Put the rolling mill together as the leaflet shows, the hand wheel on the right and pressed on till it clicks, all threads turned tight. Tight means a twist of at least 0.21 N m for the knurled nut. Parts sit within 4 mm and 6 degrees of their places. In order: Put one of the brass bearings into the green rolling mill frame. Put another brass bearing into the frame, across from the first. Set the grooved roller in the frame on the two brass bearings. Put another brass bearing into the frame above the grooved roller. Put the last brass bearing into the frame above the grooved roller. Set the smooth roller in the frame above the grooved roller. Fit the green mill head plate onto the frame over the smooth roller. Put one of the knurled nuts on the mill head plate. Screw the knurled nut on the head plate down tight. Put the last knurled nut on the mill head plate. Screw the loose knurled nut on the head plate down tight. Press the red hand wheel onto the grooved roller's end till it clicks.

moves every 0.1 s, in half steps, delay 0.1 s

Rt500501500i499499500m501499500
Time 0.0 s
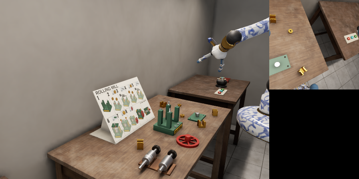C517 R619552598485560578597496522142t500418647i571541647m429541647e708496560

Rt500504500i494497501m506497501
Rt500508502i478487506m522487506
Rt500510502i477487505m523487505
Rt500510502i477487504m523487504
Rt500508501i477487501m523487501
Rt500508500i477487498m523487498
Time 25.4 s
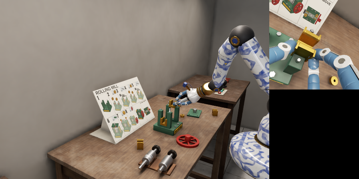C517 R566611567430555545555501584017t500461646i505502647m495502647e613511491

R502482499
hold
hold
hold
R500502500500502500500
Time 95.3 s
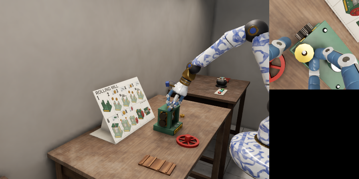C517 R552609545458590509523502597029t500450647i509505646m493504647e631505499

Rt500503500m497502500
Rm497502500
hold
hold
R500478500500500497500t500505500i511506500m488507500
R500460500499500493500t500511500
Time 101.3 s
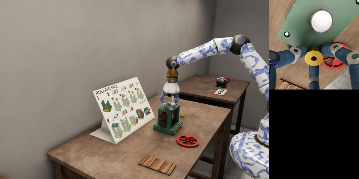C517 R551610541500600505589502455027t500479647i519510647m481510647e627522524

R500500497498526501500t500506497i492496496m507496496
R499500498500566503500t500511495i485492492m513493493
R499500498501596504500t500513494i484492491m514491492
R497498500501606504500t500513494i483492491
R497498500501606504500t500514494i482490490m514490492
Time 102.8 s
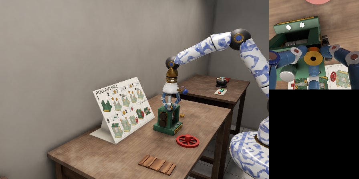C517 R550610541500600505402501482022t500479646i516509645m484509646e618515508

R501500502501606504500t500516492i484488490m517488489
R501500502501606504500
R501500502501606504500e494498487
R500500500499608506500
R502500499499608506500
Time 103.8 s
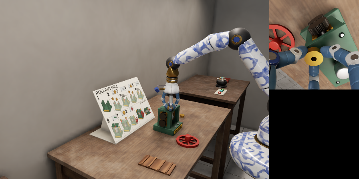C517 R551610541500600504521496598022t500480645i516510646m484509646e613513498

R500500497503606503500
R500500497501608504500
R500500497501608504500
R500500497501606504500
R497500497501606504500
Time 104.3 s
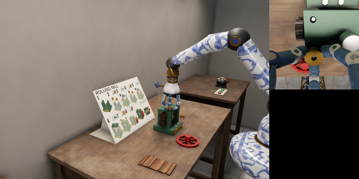C517 R551610541500600504593498536022t500480645i517509646m484509646e610514493

R497500497501606504500m515487490
R497500497500606503500
R499500498500582503500
R499500498501540502500
hold
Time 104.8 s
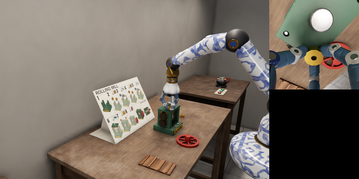C517 R551610540500600505588502453022t500480646i518509646m485509645e606515487

R499500498500502500500
Ri482487489m514486491
hold
Rt500508497i490493495m507493496
R498498501t500501500i499500500m501500500
R498494501500490497500t500499500i501500500m499501500
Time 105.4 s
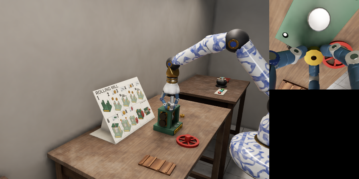C517 R551610540500600505587502451023t500479646i518509646m485509646e606515487

R498490501500474497500t500499500i501500500m499501500
R500486500500446497500t500498499i501500499m499500499
R501482502500414497500
R501486502499394496500i500499499
R501494502499388496500i501500499m498501500
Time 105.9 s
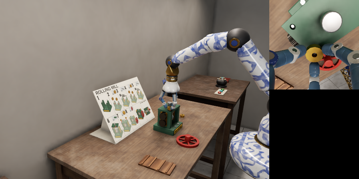C517 R551607540501600505599500488028t500477646i521511647m483510645e608514489

R501498502499388496500t500500501i501501500m497501501e517496527
R500498503499388496500m497502501
R500498503499388496500t500499501i500501501
R498500501498388494500
R498500501498388494500i500501500
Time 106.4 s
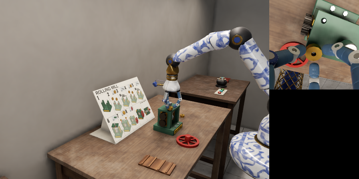C517 R551606541500600505561496579031t500476646i521511646m480512646e612513494

R500500503499388496500m499500500
R501500502499388496500
R500498500499386496500
R497500500499386496500
R498500501499388496500
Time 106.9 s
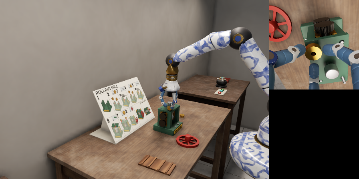C517 R550606541501600505463496593032t500476646i521512646m479512646e615513500

R498500501499388496500
R499500498499388496500
R499500498499388496500
R499500498501388494500
R500500500501388494500
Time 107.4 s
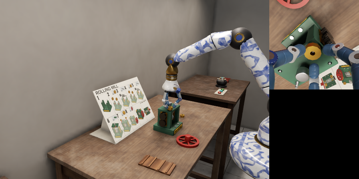C517 R550606541500600505401499515032t500476646i521512646m479512646e618513505

R500498497499388496500e514506527
R500498497499386496500
R502500499499386496500
R500500497501388494500
R502500499501388494500
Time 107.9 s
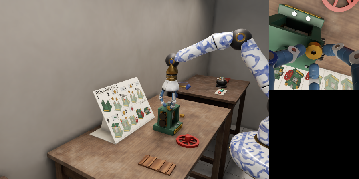C517 R550606541500600505438504422032t500476646i521512646m479512646e621515511

R502500499499388496500
R502500499499388496500
R502502499499388496500
R502506499499388496500
R503512500499388496500
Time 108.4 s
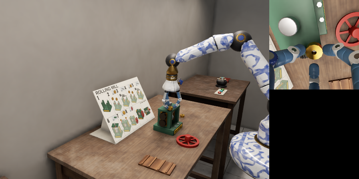C517 R550607540500600505536504407033t500476646i521512646m479512646e624517517

R501516502500386497500
R501514502500412497500
R500506500502456499500
hold
R500498500500500500500
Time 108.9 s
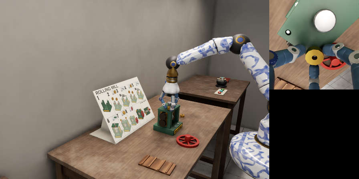C517 R550610540500600505593502462033t500476646i521512646m479512646e626521523

hold
hold
R502500499500502500500t500505500i496498500m504498500
R503500500500504500500
R503500500500506500500t500505500i496498500
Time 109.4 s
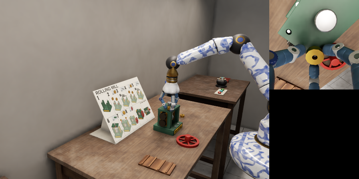C517 R551610540500600505592502462031t500476646i521512646m479512646e626521523

R502500499500514500500t500499500i501500500m504498500
R499502498500548503500i501500500
R499502498501586504500t500500499m504498500
R500500500501604504500t500508498i492495497m506496497e490490482
R498498501499608506500t500514494i484491492m513492492
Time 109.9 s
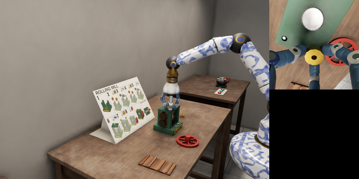C517 R551610540500600505574503432027t500477647i520511647m484510647e625519520

R498500501499608506500t500519492i478488488m518489489
R500498500500608503500
R499498498500608503500
R500498500501608504500i481488489m518491489
R500498500501608504500
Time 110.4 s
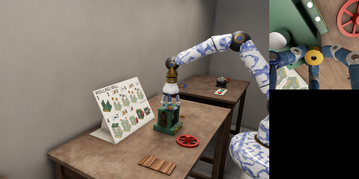C517 R550610541501600505483505402023t500479646i517511646m485508646e622517514

R500498500499608506500
R500498500499608506500
R500498500501608504500
R499498498501610504500t500517492i482487489m519492489
R499500498501608504500
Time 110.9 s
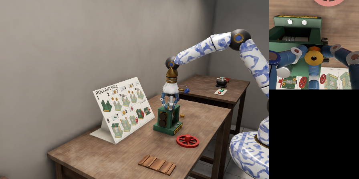C517 R550610541500600505408502461022t500480646i517511646m485508646e618515508

R500500500501608504500
R500498500499608506500
R499498498499608506500
R499500498501608504500
R499500498501608504500
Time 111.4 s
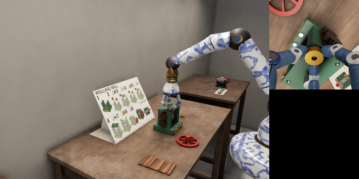C517 R551610541500600504418498557022t500480646i517511646m485509646e615514503

R499500498502608506500
R499500498502608506500i482486489
R499500498501608504500
R499500498501608504500
R499500498501608504500
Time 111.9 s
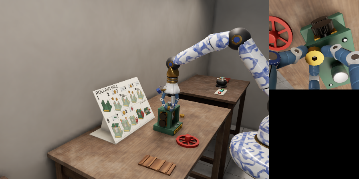C517 R551610541500600504503496600022t500480646i517511646m485509646e612513497

R499500498501608504500e490500485
R500500500503608503500
R500500500503608503500
R499500498501610504500
R500500500501610504500
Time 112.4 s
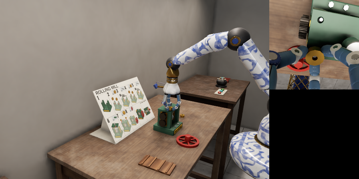C517 R551610540500600505586497552022t500480646i518511646m486509646e609514492

R500500500501608504500
R500500500501608504500
R500500500500600503500
R500500500500564500500
Ri480486488m517492490
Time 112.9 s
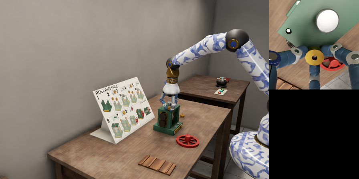C517 R551610540500600505590502457022t500480646i519510646m486509645e606515487

hold
R502500499500500500500
hold
Rt500512495i485489492m513494493
R503498500t500504498i495496498m505498498
R503494500500496500500t500499500i500501500m499500500
R503490500502482499500t500499500i501501500m499501500
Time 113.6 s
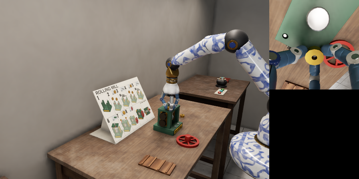C517 R551610540500600505586502448024t500479647i519510647m485509646e605515486

R503486500502464499500t500499500i501501500m499501500
R501484502500432497500t500499499i502501499m499501499
R501486502499404496500m499501499
R501490502499390496500
R501494502499388496500m497502500
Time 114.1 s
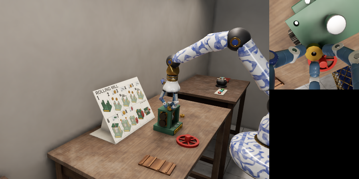C517 R551607541500600505600500503029t500477646i521512646m483511645e608513488

R500498503501388494500m497501501
R500500503501388494500t500499500m497501501
R500500503499386496500t500499501i500500501
R500498503498386494500
R498498501498388494500m499500501
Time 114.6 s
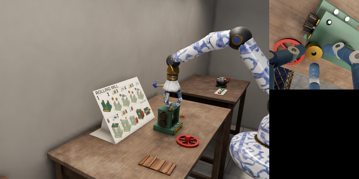C517 R551607541500600505547495588032t500476646i522512646m480512646e611512493

R498500501499388496500
R498500501499388496500
R498500501499388496500
R497500500499388496500e514502527
R497500500499388496500
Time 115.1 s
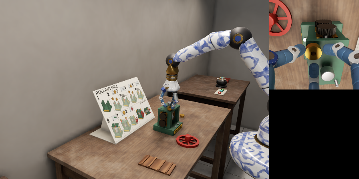C517 R550607541500600505448496585033t500476647i522512647m479512647e614513499

R498498501499388496500
R499500498499388496500
R499500498501386494500
R499500498501388494500
R499500498499388496500
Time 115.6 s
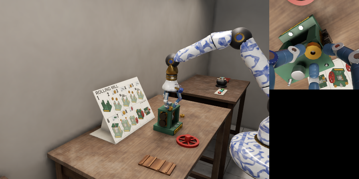C517 R550606541500600505400500498033t500476647i522512647m479512647e617513505

R500500497499388496500
R500498497499388496500
R500498497501388494500
R502500499501388494500
R502500499499386496500
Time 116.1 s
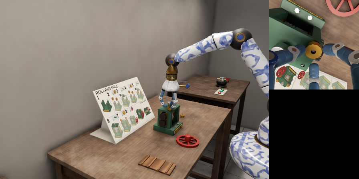C517 R550606540500600505451505413033t500476647i522512647m479512647e620514510

R502500499499388496500
R503500500499388496500
R503504500499388496500
R503510500499388496500
R502514499502388496500
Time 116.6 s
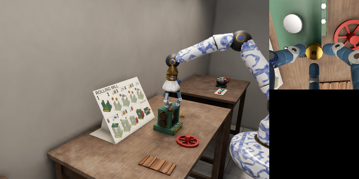C517 R550607540500600504551504414033t500476647i522512647m479512647e623517516

R500516500500394497500e511520532
R501510502500434497500e507516525
R501504502499476498500
R499500498500496500500
R500500500
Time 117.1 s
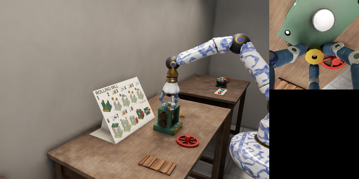C517 R551610540501600505591501459033t500476647i522512647m479512647e625520522

Rt500503500i497498500m503498500
R502500499500504500500t500506500i495497500m505497500
R500500497500506500500i495497500m505497500
R500500497500506500500t500501500i499500500m505497500
R502502499500512500500i499500499m505497499
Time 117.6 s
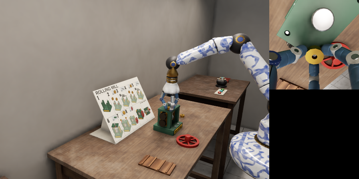C517 R551610540500600505590502456026t500479647i520511648m483510647e625520522

R500502500500546503500m503498499
R499500498501584504500t500509497i489495496m507496497
R499500498501602504500t500514495i484491493m512493494
R497500500498606504500t500518492i479489489m517490490
R497500500498608504500t500519491i478488488m518490488
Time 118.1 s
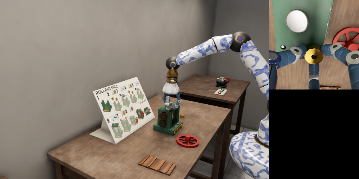C517 R550610540500600505548504412023t500479647i519510647m486508647e624518518

R499500498501608504500i478487487m519490488
R499500498501606504500
R499500498501606504500
R499500498500606503500
R499500498499606506500
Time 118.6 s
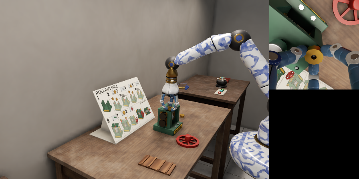C517 R550610541500600505453505412022t500479647i518510646m486507646e620516512

R499500498499606506500
R500500497501606504500
R500500497500606503500i480487489
R499500496499606506500
R497500497499608506500
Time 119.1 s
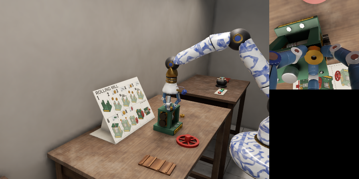C517 R550610541501600505401501490022t500480647i517510646m485507646e617514506

R497500497501606504500
R497500497501606504500
R497500497501606504500i481485489m521491487
R497500497501608504500
R497500497502606506500
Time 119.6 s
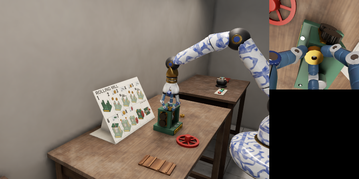C517 R551610541501600504437497577022t500480647i517510647m485507647e614514501

R497500497502606506500
R497500497501606504500
R497502497501606504500
R497502497501606504500e493500485
R497500497501606504500
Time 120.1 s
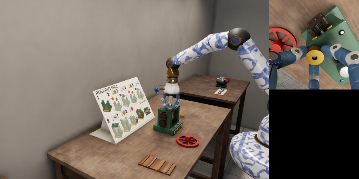C517 R551610541500600504530496595022t500481646i518511647m485508646e611513495

R496502498501606504500i481483487
R496502498501606504500
R496502498501606504500
R496502498501606504500
R497502500501608504500
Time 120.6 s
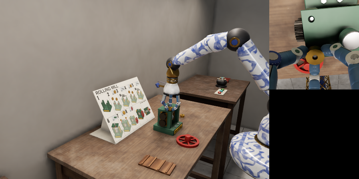C517 R551610540500600504596499528022t500481646i519510647m486509646e608514491

R497502500501608504500
R497502500500598503500i479485488m518489489
R499502498500562500500
R500502500500524500500
Ri478486487
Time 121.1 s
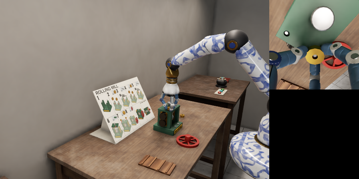C517 R550610540500600505588502453022t500481646i520509647m487509646e604515486

hold
Rt500513494i483489491m513491492
R501498502t500504498i494496498m505497498
R503494503502496499500t500499500i501500500m500501500
R503490503502482499500t500499500m499501500
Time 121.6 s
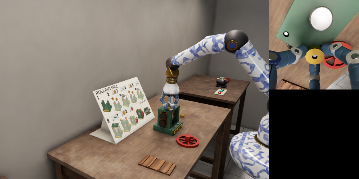C517 R551610540500600505588502453024t500479647i520510647m486509646e604515485

R503486503500462497500t500499500i502500500m499501499
R501484502497432497500t500498500i502501500m499501499
R501486502499404496500t500497500i503502500m499501499
R501490502499390496500
R501494502499388496500t500499499i500501499m497502500
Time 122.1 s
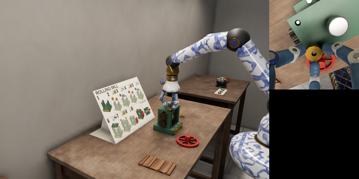C517 R551607540501600505600499509030t500476647i523511647m483511646e607514488

R500498503499386496500m496501501
R500500503499386496500i498501500
R498500501499388496500i499501500
R498500501499388496500t500500501
R498498501499388496500i499500500
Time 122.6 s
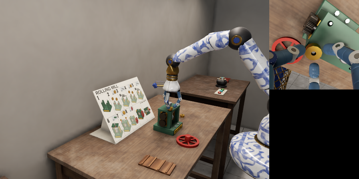C517 R551607541500600505542495590033t500476646i522512647m480512647e611513493

R498498501498388494500
R500500500498388494500
R498500501499388496500
R497500500499388496500
R497500500499388496500
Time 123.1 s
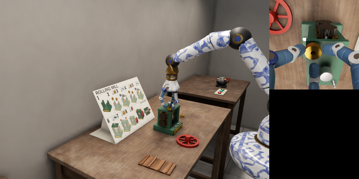C517 R550606541500600505443496582032t500475647i521512647m480512647e614513498

R499500498499388496500
R499498498499386496500
R499500498499386496500
R499500498499388496500
R500500497501388494500
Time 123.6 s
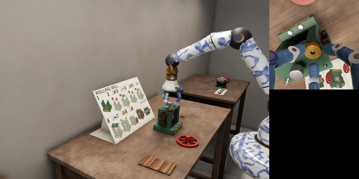C517 R550607541500600505400501492032t500475647i521512647m480512647e617513503

R500500497501388494500e513506525
R500500497499388496500
R500498500499388496500
R500498497499388496500
R502500499499388496500
